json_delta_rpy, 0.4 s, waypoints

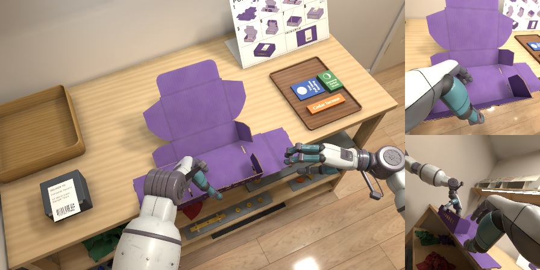R 625 -139 868, 44 69 -58, 30 50 81, 61, tips 21 17 154, 30 99 155, 6 99 155. L 691 123 848, -26 -53 -81, -95 -2 31, 98, tips 21 1 153, 30 -116 155, 6 -119 154. Base. Camera 272 272 1808, 51 -17 -84, -39 -92 -5

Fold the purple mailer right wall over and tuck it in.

{"right": {"position": {"x": 32.6, "y": -2.4, "z": -48.3}, "rotation": {"roll": 4.2, "pitch": -1.4, "yaw": -2.8}, "grip": 0.58, "thumb": {"thumb_x": 0.0, "thumb_y": -3.6, "thumb_z": 0.0}, "index": {"index_x": 0.0, "index_y": 3.1, "index_z": 0.0}, "middle": {"middle_x": 0.0, "middle_y": 2.4, "middle_z": 0.0}}, "left": {"position": {"x": 2.0, "y": 0.6, "z": -14.3}, "rotation": {"roll": -0.1, "pitch": 2.1, "yaw": 0.0}, "grip": 0.94, "thumb": {"thumb_x": -0.1, "thumb_y": -0.2, "thumb_z": 0.1}, "index": {"index_x": -0.1, "index_y": -0.2, "index_z": 0.0}, "middle": {"middle_x": -6.0, "middle_y": -25.9, "middle_z": -2.9}}, "base": {"forward": 0.1, "left": 0.0, "turn_left": 0.0}}
